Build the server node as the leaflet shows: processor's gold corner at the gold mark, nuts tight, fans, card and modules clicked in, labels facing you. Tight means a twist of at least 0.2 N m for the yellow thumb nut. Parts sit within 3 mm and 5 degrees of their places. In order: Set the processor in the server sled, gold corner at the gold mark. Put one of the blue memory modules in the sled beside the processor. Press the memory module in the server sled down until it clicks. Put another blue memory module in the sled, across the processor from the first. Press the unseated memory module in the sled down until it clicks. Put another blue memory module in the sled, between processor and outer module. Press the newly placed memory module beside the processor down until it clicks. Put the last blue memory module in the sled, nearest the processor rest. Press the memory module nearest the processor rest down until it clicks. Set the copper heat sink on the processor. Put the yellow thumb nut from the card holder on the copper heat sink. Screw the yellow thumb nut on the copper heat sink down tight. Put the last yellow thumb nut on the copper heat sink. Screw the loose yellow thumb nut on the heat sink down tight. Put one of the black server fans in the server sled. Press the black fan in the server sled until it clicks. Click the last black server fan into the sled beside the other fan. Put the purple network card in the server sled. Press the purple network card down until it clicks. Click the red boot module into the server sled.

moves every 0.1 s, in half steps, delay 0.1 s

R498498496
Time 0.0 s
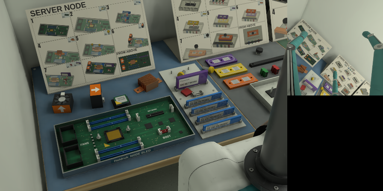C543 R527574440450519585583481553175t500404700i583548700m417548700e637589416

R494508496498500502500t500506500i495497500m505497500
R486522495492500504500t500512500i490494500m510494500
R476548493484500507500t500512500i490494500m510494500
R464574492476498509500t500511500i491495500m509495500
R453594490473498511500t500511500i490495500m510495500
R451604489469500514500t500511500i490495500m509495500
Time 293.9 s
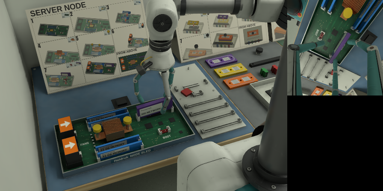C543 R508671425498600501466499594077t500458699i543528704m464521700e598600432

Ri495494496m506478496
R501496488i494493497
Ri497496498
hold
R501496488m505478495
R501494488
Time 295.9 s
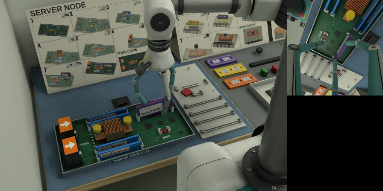C543 R509671423500600499468501595072t500458699i537522700m464521699e597599432

R498504498
R498504498
R496510502
R496514504
R496520504m500501501
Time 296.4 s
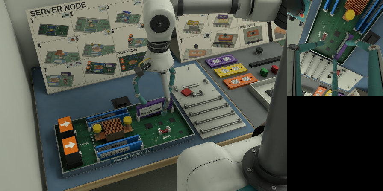C543 R509671423501600500468500595072t500458699i537522700m463520699e597599432

R496526502
R498530500m499504502
R498536500m499505503e510518501
R498538500m500506503e512518501
R500542498i501499501m502506504
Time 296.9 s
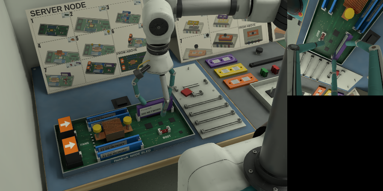C543 R509673424501600502468498595072t500458699i535523699m461519698e596600432

R500538498i503498502
R500540498i504498502m504506503
Rm505506503
Ri505498503
Rm506507503
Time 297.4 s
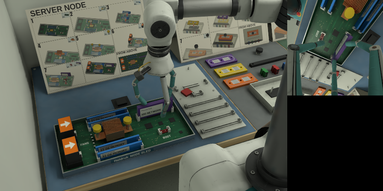C543 R509674424500600503468497595072t500458699i534522698m460519698e596600432

Ri506497504m507508504
hold
R498540498i507497504m507508504
R498536498m508509503
R498526498
R498508498i508497503m509510503
R498488496i508497503
R500472498494504500500i508496503m508510502
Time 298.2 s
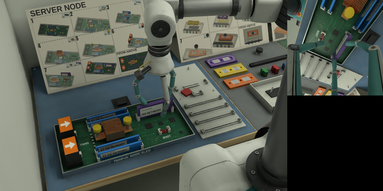C543 R509673424500600503469497595072t500458699i535522699m462520700e596600432

R504460502494514500500
R513458509496534500500t500505500i491498498m504491498
R519472519498556500500t500511500i486498497m504486497
R524488529498574500500i486497498m503488498
R528498535500584500500t500512498i482492496m517486495e536496494
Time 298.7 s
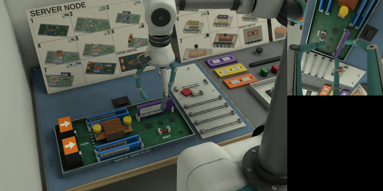C543 R510668425500600500483500599061t500463699i534517700m472521700e598597432

R528502537500588500500t500501500i498500500m501499500e536498494
R528504537500588500500t500499501i501501501e534498494
R526506537500590500500e532500494
R526508537500590500500e532502494
R528506537500590500500m499500500e528502495
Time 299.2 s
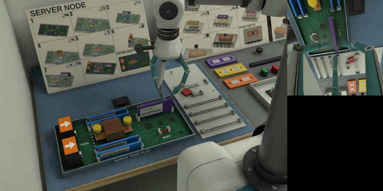C543 R516668433500600499542501591048t500469700i527516700m475515699e605597431

R528506537500590500500e528504495
R528508537500590500500e526504495
R526508537500590500500e526504495
R526508537500590500500e524504495
R528508537498590500500e524504495
